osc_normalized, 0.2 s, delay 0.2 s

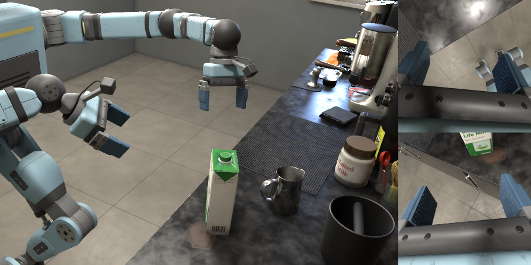R 638 -100 1154, 60 56 -57, 58 -80 -17, 94. L 760 164 1157, 18 -22 -96, -64 -77 6, 94. Camera 1108 -695 1595, -37 78 -49, 88 47 8

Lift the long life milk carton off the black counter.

[0.051, 0.064, 0.002, 0.081, -0.174, 0.101, -1.00, 0.071, -0.112, -0.023, -0.043, -0.055, -0.124, -1.00]
